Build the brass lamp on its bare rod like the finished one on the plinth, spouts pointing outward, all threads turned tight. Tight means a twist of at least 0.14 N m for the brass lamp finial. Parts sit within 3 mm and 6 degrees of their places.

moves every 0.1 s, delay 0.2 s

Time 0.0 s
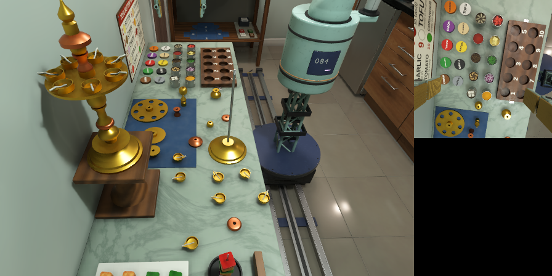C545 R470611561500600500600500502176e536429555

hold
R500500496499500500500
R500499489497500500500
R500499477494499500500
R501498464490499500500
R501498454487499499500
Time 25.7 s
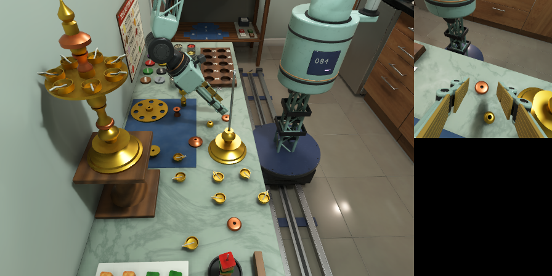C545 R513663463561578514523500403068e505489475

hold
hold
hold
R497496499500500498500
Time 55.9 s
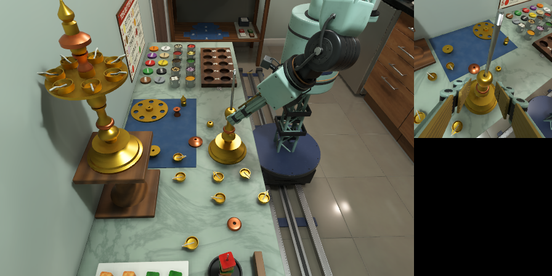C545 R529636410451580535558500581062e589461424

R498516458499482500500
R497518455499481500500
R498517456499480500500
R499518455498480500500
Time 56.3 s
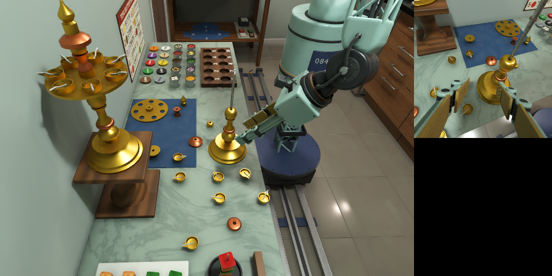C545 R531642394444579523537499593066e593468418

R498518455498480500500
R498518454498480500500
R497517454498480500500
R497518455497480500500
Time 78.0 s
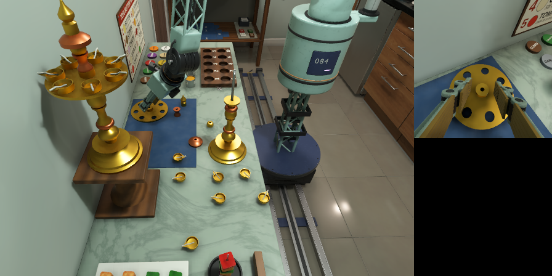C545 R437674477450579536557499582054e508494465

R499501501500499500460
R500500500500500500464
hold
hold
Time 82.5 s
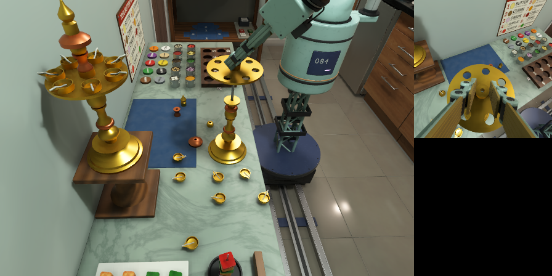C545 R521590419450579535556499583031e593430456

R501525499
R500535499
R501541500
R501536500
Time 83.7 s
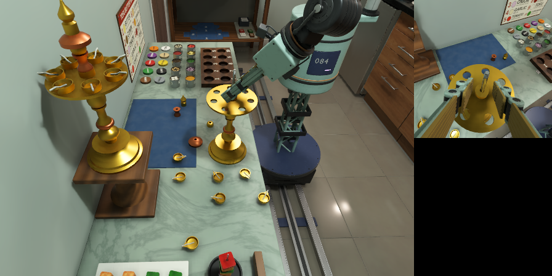C545 R521617419449579534555499583048e586445440

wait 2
R505496496
R510493491500502500500
R513490482501505500500
R511491476501507500504
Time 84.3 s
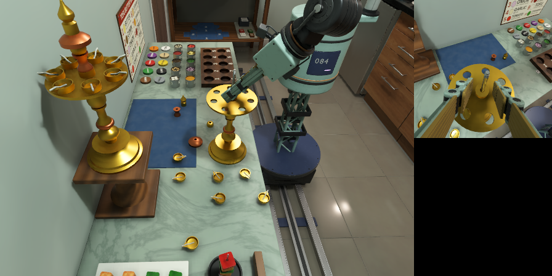C545 R521616418450579534555499583048e587445440

R505494474500509500500
R497496477500510500500
R483499482500509500500
R472500486500509500500
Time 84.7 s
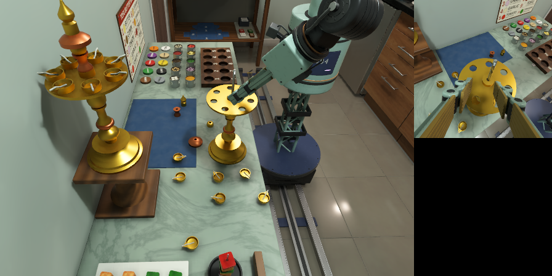C545 R526612408454579540565499576052e589449435

R463499495499508501500
R458500504499507501500
R456500516499507501500
R456502524499507501500
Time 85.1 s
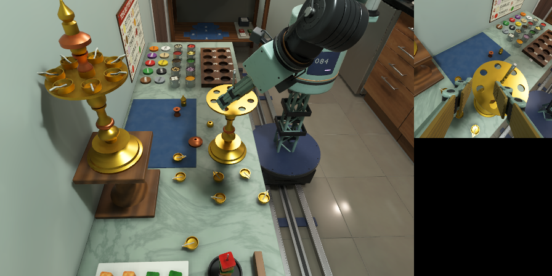C545 R513611403460579547575498566052e578456433

R460504532500507501500
R464507537500507501500
R468514539500508502500
R471520538500508502500
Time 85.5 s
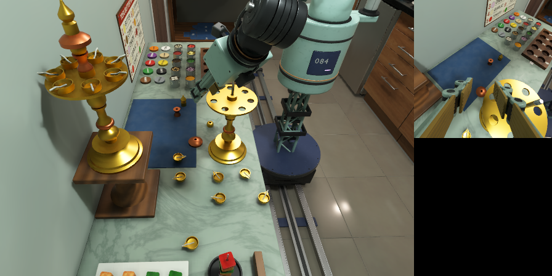C545 R495613415466579551582498557052e564458439

R474527536500508501500
R476531534500508501500
R478533533500508501500
R479534533500508501500
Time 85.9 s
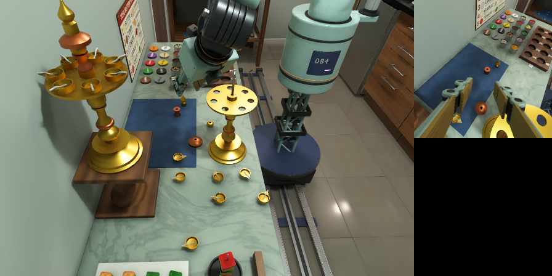C545 R483623431473579555589499546052e550465443

R480535533500508501500
R482535533500507501500
R486537532500507501500
R490539532499507501500
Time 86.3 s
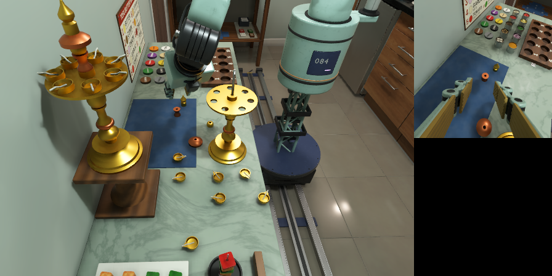C545 R474638446480579558594499533052e536476446

R494539529499505501500
R498536525500504500500
R500527517
R499518511
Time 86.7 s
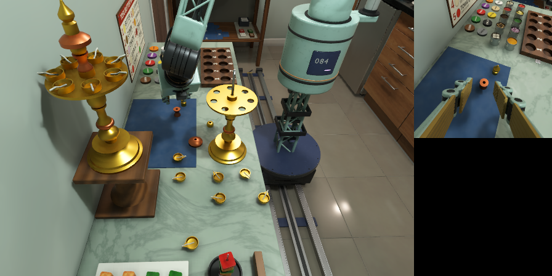C545 R470653458485579560597500525052e527484448

R500507505499500501500
hold
hold
hold
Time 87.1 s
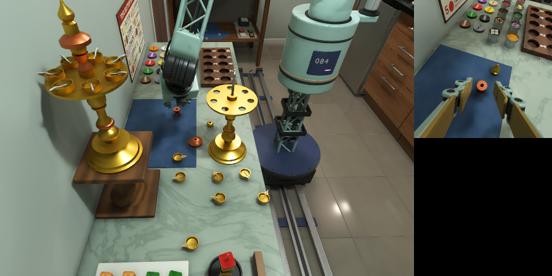C545 R469661463486579560597500522052e523490449

R499507503
R499514507
R498522511
R497525513
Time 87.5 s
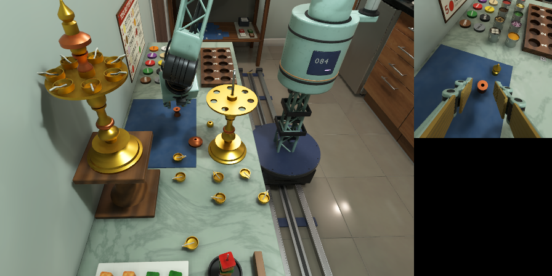C545 R469663464486579560597500522052e521492449

R497522511
R498515508500500500460
R500507504499499500460
R499504502499499500460
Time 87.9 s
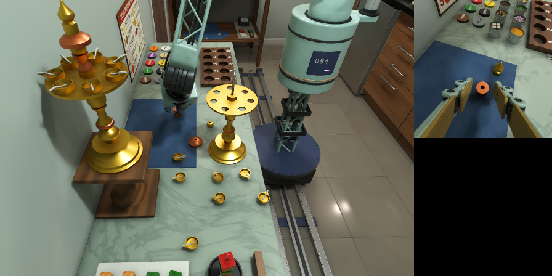C545 R468672469487579560597500522052e518498449

R500501501500500500460
R500500500500500500471
hold
hold
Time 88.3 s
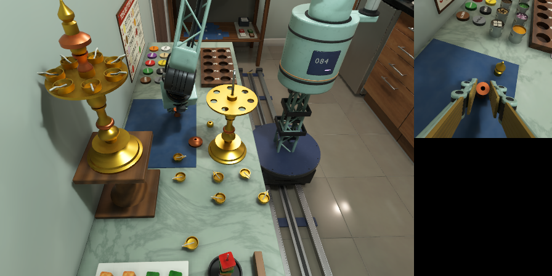C545 R468674470486579560597499523029e517499450

hold
hold
R501493500500501500500
R502483498500502500500
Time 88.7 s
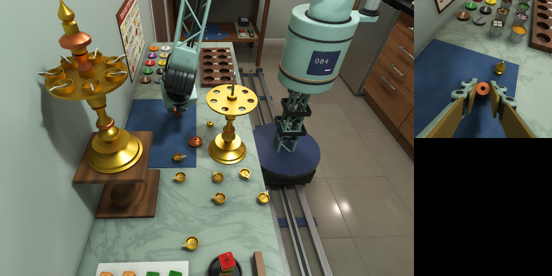C545 R468674470486579560597500523029e517499450

R508471494500505500500
R514462489500509500500
R520457484501513500500
R524457481501516499500
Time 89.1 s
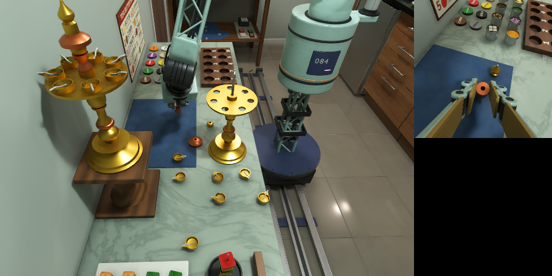C545 R470665468488579560598501518029e519494451

R526458479501517498500
R526457479501517498500
R526456479501517499500
R526457479501518498500
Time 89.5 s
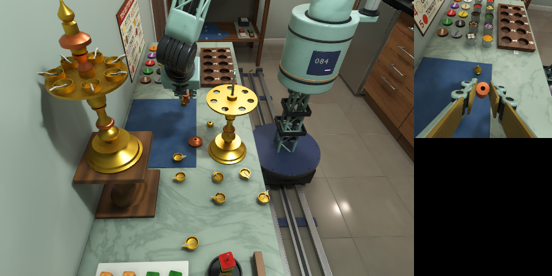C545 R482644459503579561600501493029e528479451

R525457478501518498500
R525458478500518498500
R524457477500519498500
R523456476501519498500
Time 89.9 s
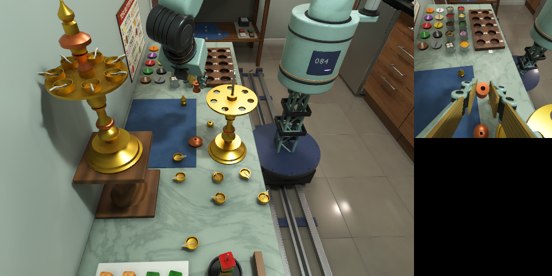C545 R493626449518580558595501469029e534469454

R521456476501519498500
R520455476501519498500
R519454477500520498500
R519455477500520498500
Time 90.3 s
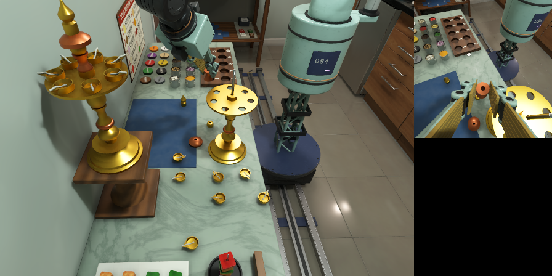C545 R502606439533580551583502445029e539461457

R521459475500519498500
R523465471500519498500
R523475469500517498500
R521484472500514498500
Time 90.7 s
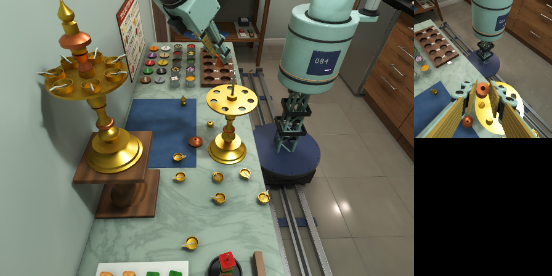C545 R512589428545580540565501424029e544453461

R516494479500510498500
R510500487499506498500
R504502494
R501501498
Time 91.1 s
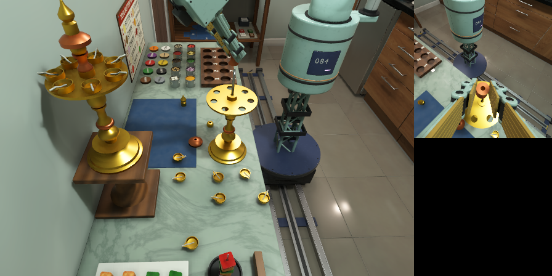C545 R519585419551579533553501415029e546453460

R500500499500501500500
hold
hold
R500503501
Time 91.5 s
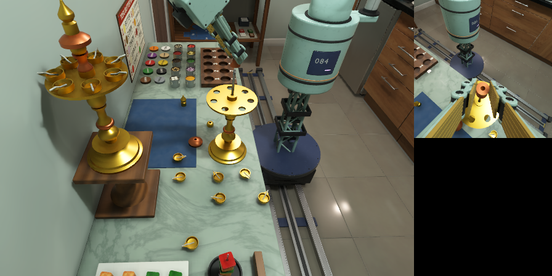C545 R519585418553579532552500414029e545453460

R499507501
R499508500
R500508500
R500508500
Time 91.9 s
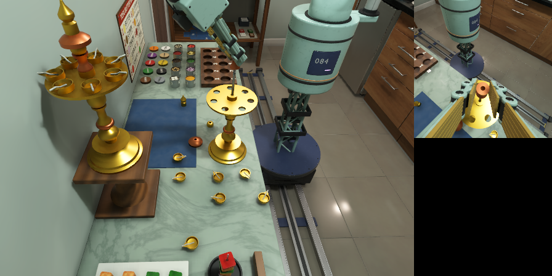C545 R519588419553579532552500414029e544454460

R500509500
R500514500
R500521500
R500530500
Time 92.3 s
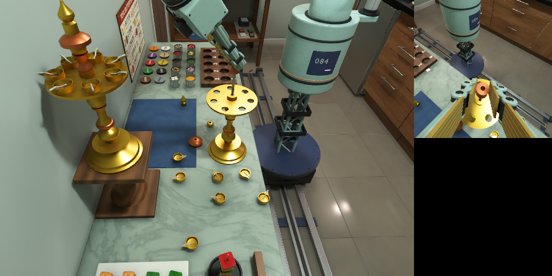C545 R519591419553579532552500414029e543455459

R500536500
R500532500
R499523499
R500514500
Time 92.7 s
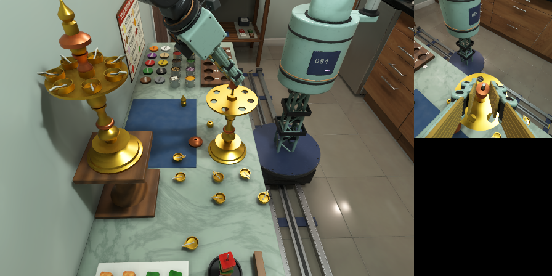C545 R519606419553578533552500414029e539464454

R500509500499500501517
R500504500
hold
hold
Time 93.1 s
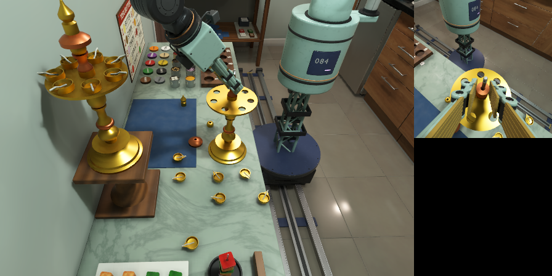C545 R519611418553579532552500414035e538466453

hold
hold
R494495497500501500500
R488490495500502500500
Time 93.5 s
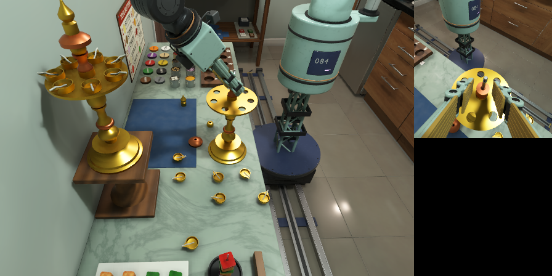C545 R519611418553579532552500414046e538466453

R482487496500505500500
R478488500500508500506
R472494510500509500500
R469503520500507499500
